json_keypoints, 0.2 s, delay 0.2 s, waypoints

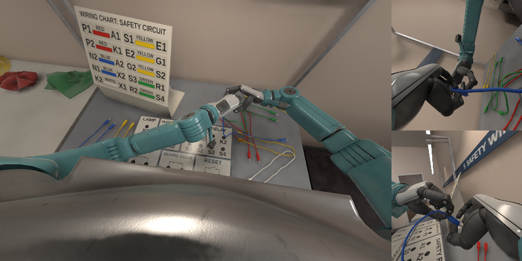R 445 -71 992, -48 74 -46, 65 66 37, 10, tips 17 29 107, 18 64 108, 6 43 72. L 437 -71 1012, 68 -13 -72, -43 73 -53, 0, tips 18 -40 106, 19 -58 108, 6 -44 64. Base. Camera 104 9 1425, 44 6 -90, 14 -99 0
{"right": {"points": [503.1, -159.9, 1047.4, 435.4, -80.4, 986.4, 454.7, -61.0, 997.4], "thumb": [17.2, 29.1, 106.7], "index": [17.5, 64.4, 108.0], "middle": [6.0, 42.9, 71.5]}, "left": {"points": [356.1, -55.3, 1099.0, 433.1, -63.4, 1006.8, 441.7, -78.1, 1017.4], "thumb": [17.6, -40.3, 106.3], "index": [18.9, -57.8, 108.2], "middle": [6.4, -44.4, 63.5]}, "base": [0.0, 0.0, 0.000]}

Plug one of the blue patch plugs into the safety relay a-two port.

{"right": {"points": [507.4, -169.4, 1053.1, 440.6, -89.7, 991.4, 460.2, -70.3, 1002.4], "thumb": [17.2, 28.8, 106.5], "index": [17.3, 64.4, 108.0], "middle": [6.0, 43.8, 74.0]}, "left": {"points": [356.0, -55.2, 1099.1, 432.9, -63.1, 1006.7, 441.7, -78.1, 1017.6], "thumb": [17.8, -44.4, 104.2], "index": [19.6, -52.9, 105.9], "middle": [6.4, -44.6, 63.5]}, "base": [0.1, 0.1, 0.000]}
